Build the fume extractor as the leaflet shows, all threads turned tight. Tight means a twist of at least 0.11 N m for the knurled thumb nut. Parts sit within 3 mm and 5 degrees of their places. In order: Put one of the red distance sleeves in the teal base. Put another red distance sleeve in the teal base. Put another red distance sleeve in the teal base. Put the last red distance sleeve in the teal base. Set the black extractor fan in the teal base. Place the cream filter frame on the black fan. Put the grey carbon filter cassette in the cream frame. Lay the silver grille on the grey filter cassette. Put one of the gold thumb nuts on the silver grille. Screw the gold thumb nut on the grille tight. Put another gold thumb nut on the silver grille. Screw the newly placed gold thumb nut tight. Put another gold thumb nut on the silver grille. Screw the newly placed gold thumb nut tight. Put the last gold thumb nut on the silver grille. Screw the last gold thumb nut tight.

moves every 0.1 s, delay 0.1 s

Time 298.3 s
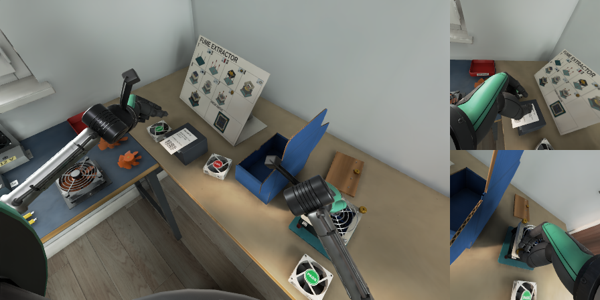C548 R551631314500600500586500551003t515538624i524556626m506555625r490541566l478539560e563605223 L451602376557564551567499426007t515469624i515437625m507456575r490460566l479461560e395584262 E515548

R498506499m500506504
hold
hold
R499501499
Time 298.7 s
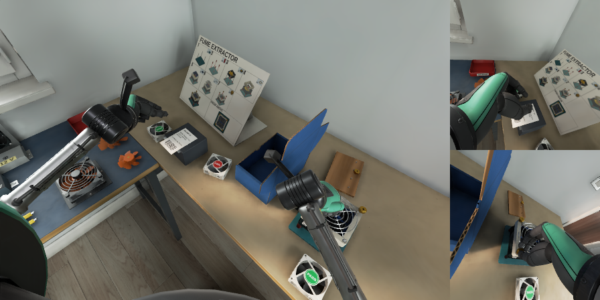C548 R551631314500600500589500546004t515538625i524556626m506556625r490541566l478539560e560606226 L451602376557564551567499426007t515469624i515437625m507456575r490460566l479461560e395584262 E515548

R499497499500496501500m501506503
R500495500500476501500
R501495500500453501500m501503501
R502496498500440500500m500497498e563484473
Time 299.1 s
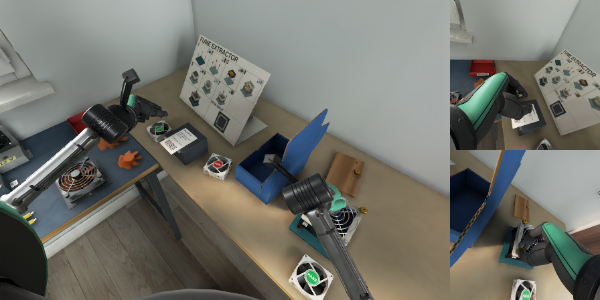C548 R551630314500600499576501564006t515538625i524556626m507562628r490541566l478539560e563605223 L451602376557564551567499426007t515469624i515437625m507456575r490460566l479461560e395584261 E515548

R501498498501437500500m499495497e568475478
R501499499501437501500
R501498500500437501500m500498499
R501499500500438501500
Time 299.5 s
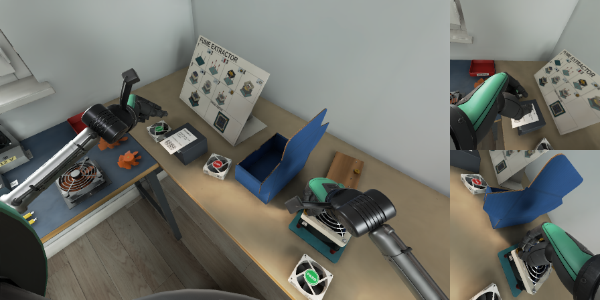C548 R551630313501600500498500600004t515538625i524556626m506557626r490541566l478539560e588596216 L451601376557564551567499426007t515469624i515437625m507456575r490460566l479461560e394584262 E515548

R501499501500439502500
R502499501500441502500e524475526
R503498502500441502500
R501498502500439502500
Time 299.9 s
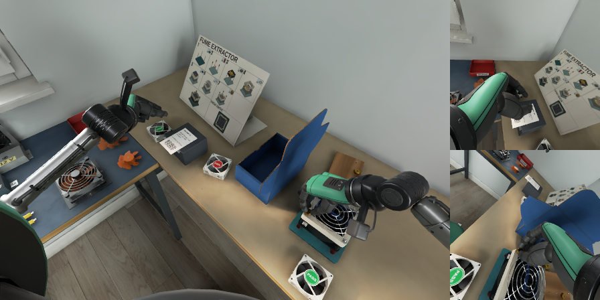C548 R551630313501600499424501564004t515538625i524556626m507557625r490541566l478539560e605583222 L451602376557564551567499426007t515469624i515437625m507456575r490460566l479461560e394584262 E515548

R500498502500437501500
R499503502500437501500
R499507502500440501500
R499508501499476501500
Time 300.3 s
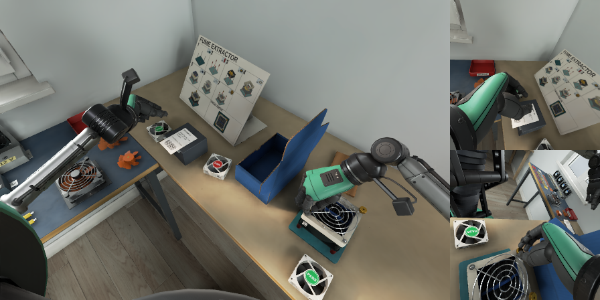C548 R552631313500600501401500483004t515538625i524556626m507557625r490541566l478539560e602581240 L451602376557564551567499426007t515469624i515437625m507456575r490460566l479461560e394584262 E515548

R500506500499523500500
R501505498500554499500
R502505497500563500500
R501505497499563500500m500502502
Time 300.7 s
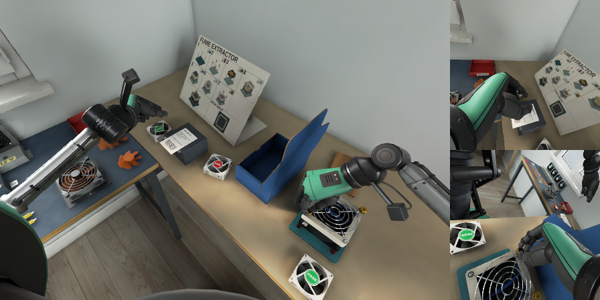C548 R551631314500600501401500515003t515537625i524556626m506555624r490541566l478539560e603581238 L451602376557564551567499426007t515469624i515437625m507456575r490460566l479461560e395584262 E515548

R499505498499562501500m500502502e498511454
R499505498500561501500t500499499e481524458
R499505498500561501500m500503503e468532465
R499505498499561500500m500504503e456535476
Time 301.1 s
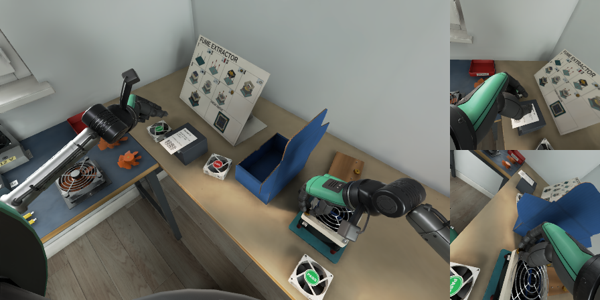C548 R551631314499600501447499585004t514537624i524557626m506555624r490541566l478539560e603586220 L451602376557564551567499426007t515469624i515437625m507456575r490460566l479461560e394584262 E515548

R498505498499563500500t501500500
R499505499499564500500m500504504
R499505499499564501500m501504504
R498504499499564501500m501505504e435521521
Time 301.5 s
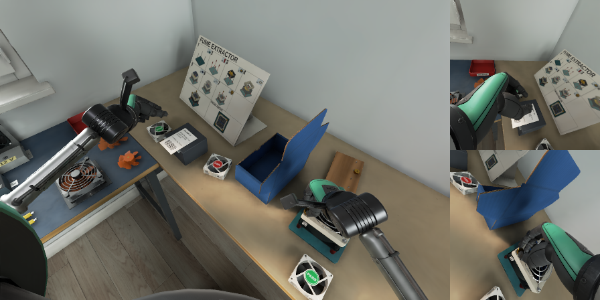C548 R551631314500600501531499595004t515537624i524557626m506555624r490541566l478539560e582600214 L451602376557564551567499426007t515469624i515437625m507456575r490460566l479461560e395584262 E515548

R498502499499564501500e447512533
R498499500499534500500m501505503
R499495500499486500500
R501494499500451500500e552488479
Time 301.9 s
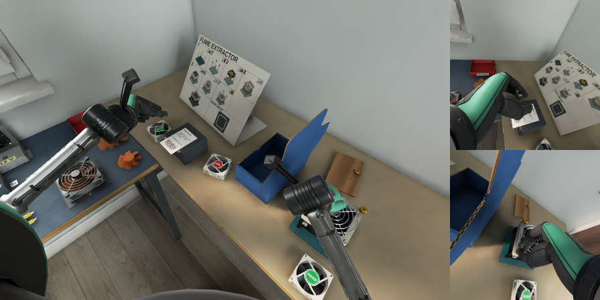C548 R551631314499600500580501560005t515537624i524557626m507558627r490541566l478539560e562605222 L451602376557564551567499426007t515469624i515437625m507456575r490460566l479461560e395584262 E515548

R502495498501439500500m500500499e567479477
R502497498501437501500m499497498
R501499499500436501500m499497498
R500498501500437501500
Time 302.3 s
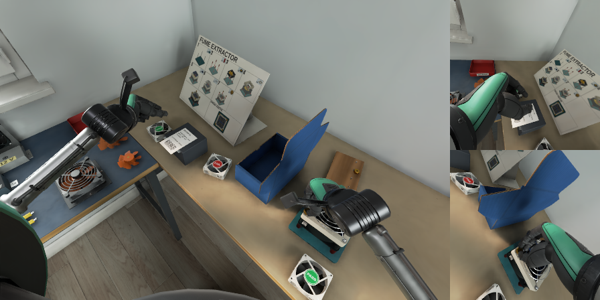C548 R551629313500600499507501600005t515537624i524557626m506558626r490541566l478539560e585598216 L451601376557564551567500426007t515469624i515437625m507456575r490460566l479461560e394584262 E515548

R501499501500437501500
R502499501500438502500e532470524
R503498501500440502500
R502498502500440502500
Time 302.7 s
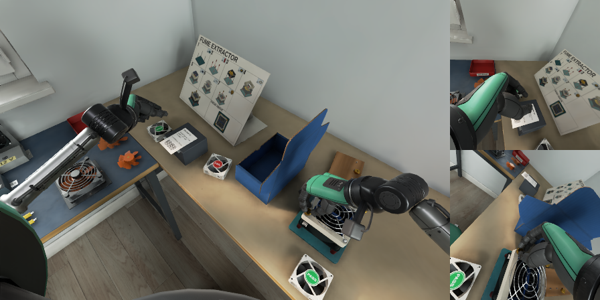C548 R551630313501600499427501569005t515537624i524557626m506557626r490541566l478539560e604584221 L451602376557564551567499426007t515469624i515437625m507456575r490460566l479461560e394584262 E515548

R501498502500438502500
R499501502500437501500
R499506502500437501500
R499508501
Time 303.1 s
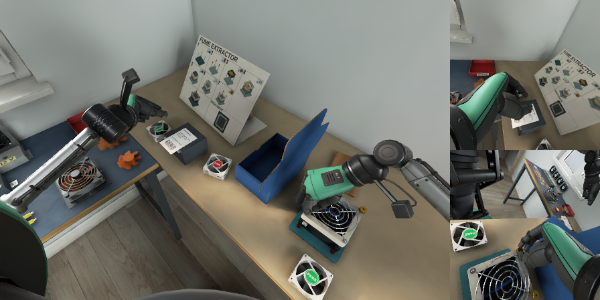C548 R552630313500600501401500489005t515537624i524557626m506557626r490541566l478539560e603581238 L451602376557564551567499426007t515469624i515437625m507456575r490460566l479461560e394584262 E515548

R499506500499510500500
R500506498499547500500
R502505498500562500500
R502505498500563500500t500501500m500503502
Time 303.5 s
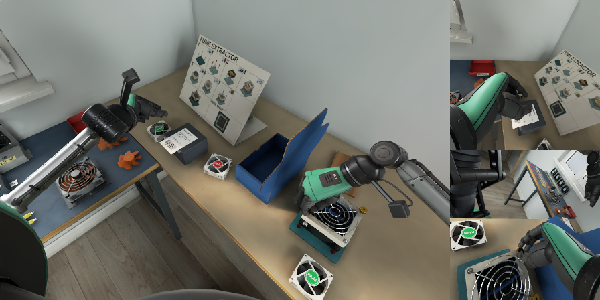C548 R551632314499600501400499508004t515537624i524557626m506554624r490541566l478539560e602582239 L451602376557564551567499426007t515469624i515437625m507456575r490460566l479461560e395584262 E515548

R501505498499562500500m501503503e505505454
R500505498499561500500t500501501m501503503e494511460
R499505498499561501500m501504503e481521467
R498505498500561501500e466531474
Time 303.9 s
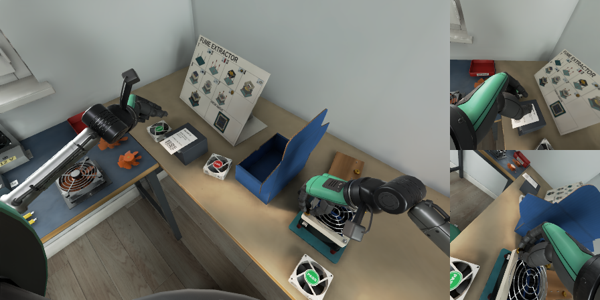C548 R551632314500600500442500581004t515537625i524557626m506555624r490541566l478539560e604584221 L451602376557564551567499426007t515469624i515437625m507456575r490460566l479461560e395584262 E515548

R498505498499562501500
R498505498499564500500m500505503
R498505499499565500500
R498505500499565500500m500504503
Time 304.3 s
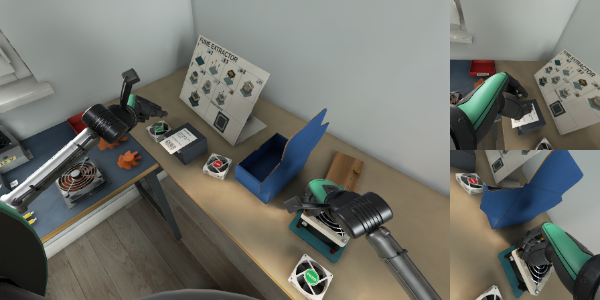C548 R551631314500600501524499597003t514538625i524557626m506556624r490541566l478539560e587597215 L451601376557564551567499426007t515469624i515437625m507456575r490460566l479461560e394584262 E515548

R499505500499564501500t501500499e433519526
R498504500499555500500m500505504e445509527
R498504500499532500500e468503517
Rt500499500
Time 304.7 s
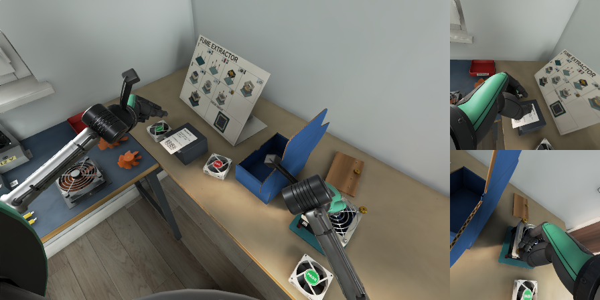C548 R551631314500600500587500550003t515538624i524557626m506556625r490541566l478539560e561606223 L451602376557564551567499426007t515469624i515437625m507456575r490460566l479461560e395584262 E515548

hold
R499505499m501504503
hold
R499504499
R499499500
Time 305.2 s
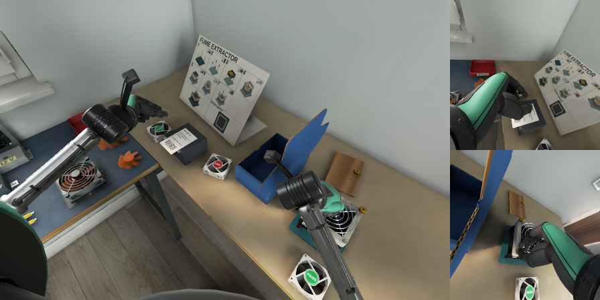C548 R551631314500600500588500547004t515537624i524557626m506556626r490541566l478539560e558606225 L451602376557564551567499426007t515469624i515437625m507456575r490460566l479461560e395584262 E515548

R500496500500492501500
R501494500500469501500m500503501
R501495500500448500500m500499499e553491474
R501497498501439500500m500497498e565483474
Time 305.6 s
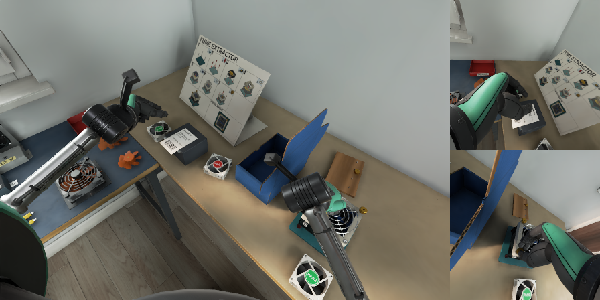C548 R551630314499600499579501562006t515537624i524557626m507560628r490541566l478539560e563605222 L451602376557564551567499426007t515469624i515437625m507456575r490460566l479461560e395584262 E515548

R501498498501437501500m500497498
R501499499500437501500
R501498501500437501500
R501499501500437501500
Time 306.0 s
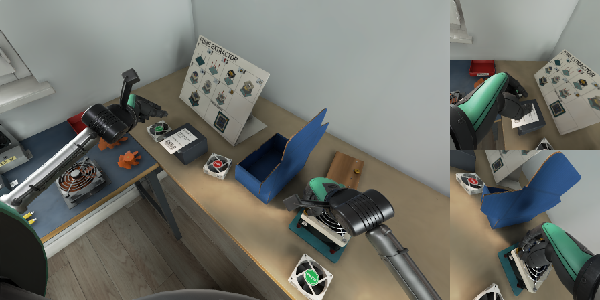C548 R551629313501600499502501600004t515537624i524557626m507557626r490541566l478539560e588596215 L451601376557564551567499426007t515469624i515437625m507456575r490460566l479461560e394584262 E515548

R502499501500438502500
R503499501500438502500e521478530
R502498502500438502500
R500498502500437502500
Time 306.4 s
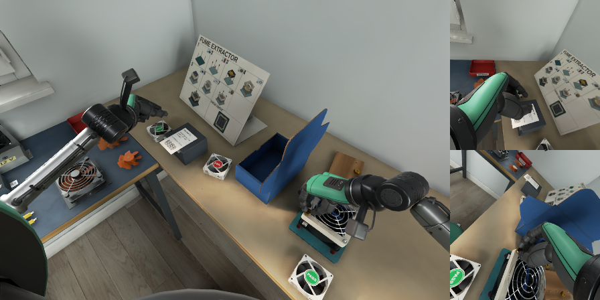C548 R551630313501600499424501565004t515537624i524557626m507557626r490541566l478539560e605583223 L451602376557564551567499426007t515469624i515437625m507456575r490460566l479461560e394584262 E515548

R500500502500436501500
R499505502500436501500
R499508501500455501500
R499507500499501501500
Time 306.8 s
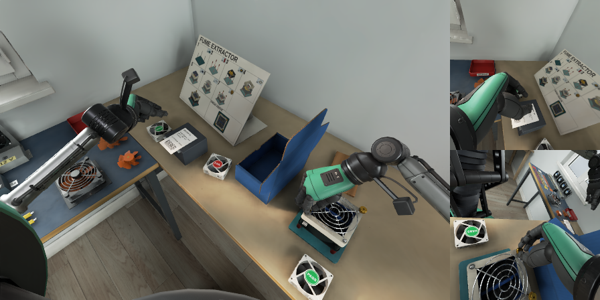C548 R552630314500600501402500482004t515537624i524557626m507557626r490541566l478539560e601581243 L451601376557564551567499426007t515469624i515437625m507456575r490460566l479461560e394584262 E515548

R501506499499541500500
R502505498499560499500
R502505498499563499500m499502502
R501505498499562500500e507504452
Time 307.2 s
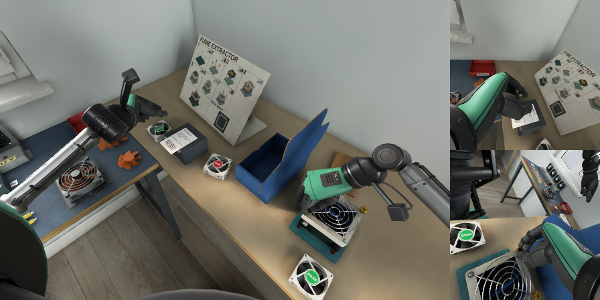C548 R551631314499600501401499515004t515537624i524557626m507555624r490541566l478539560e603582235 L451601376557564551567499426007t515469624i515437625m507456575r490460566l479461560e395584262 E515548

R500505498500561500500m500502502e497509458
R500504498500561500500e484518465
R499504498500561501500t500500501m500503503e468529473
R499504499499562501500m500503503
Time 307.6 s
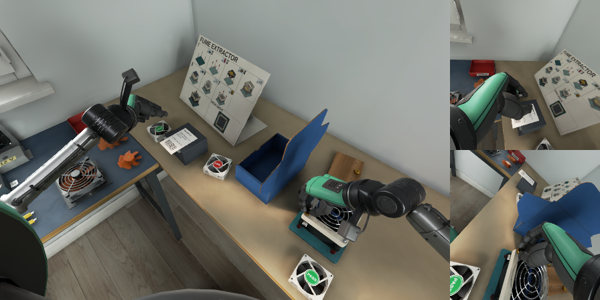C548 R551632314500600500447500585004t515537624i524557626m506555624r490541566l478539560e602586218 L451602376557564551567499426007t515469624i515437625m507456575r490460566l479461560e395584262 E515548

R499504499499564501500
R499505500499565500500t501500500m501504503
R499504500499565500500
R498503500499564500500e439518527
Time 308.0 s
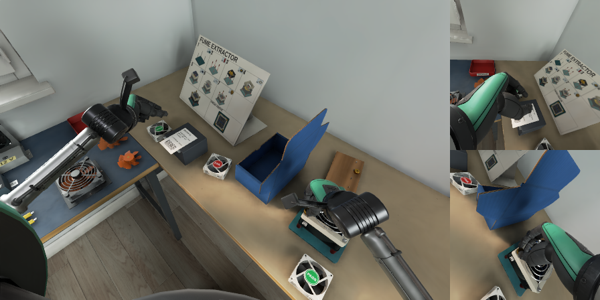C548 R551631314499600501531500595003t515537625i524557626m506555625r490541566l478539560e580600215 L451601376557564551567499426007t515469624i515437625m507456575r490460566l479461560e394584262 E515548

R498500500499553500500m501505503e460508531
R499496500499510500500
R500493499500466500500m500503502
R502494498500442500500m499500500
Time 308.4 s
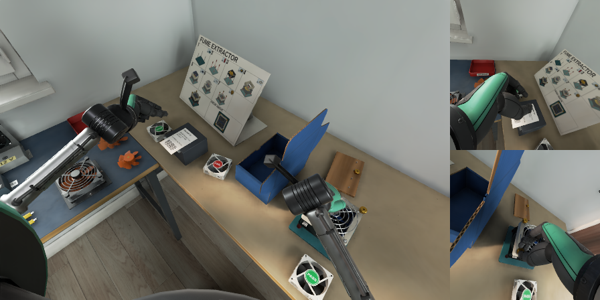C548 R551631314499600500579501561005t515537625i524557626m507558627r490541566l478539560e565605223 L451602376557564551567499426007t515469624i515437625m507456575r490460566l479461560e395584262 E515548

R502496498501437500500m499497498
R501498499501437501500
R500499500500438501500
R501499501500439501500
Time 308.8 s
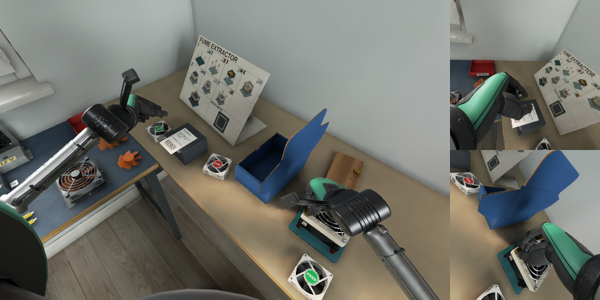C548 R551630313500600500507500600004t515537625i524557626m506557626r490541566l478539560e589596215 L451601376557564551567500426007t515469624i515437625m507456575r490460566l479461560e394584262 E515548

R502499501500440501500e538467519
R503498501500440502500
R501498501500440502500
R501498502500439502500
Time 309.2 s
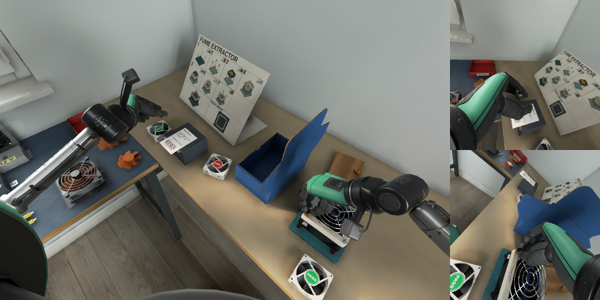C548 R551630313501600499429501570004t515537625i524557626m506557626r490541566l478539560e605583222 L451602376557564551567499426007t515469624i515437625m507456575r490460566l479461560e394584262 E515548

R500500502500438501500
R499503502500437501500
R499507502500442501500
R499507501499481500500
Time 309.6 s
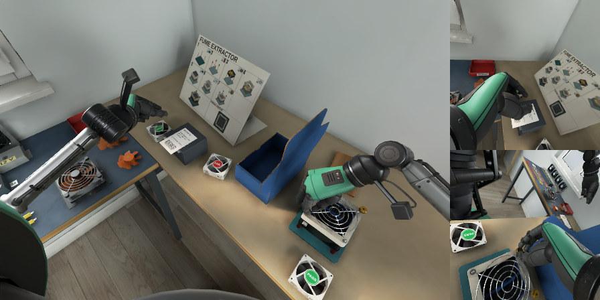C548 R552630313500600501400500491004t515537625i524557626m506557626r490541566l478539560e602581241 L451601376557564551567499426007t515469624i515437625m507456575r490460566l479461560e394584262 E515548

R500506499499528500500
R501505498499556500500
R502505497500563500500
R501505498499563500500m501502502e509504450
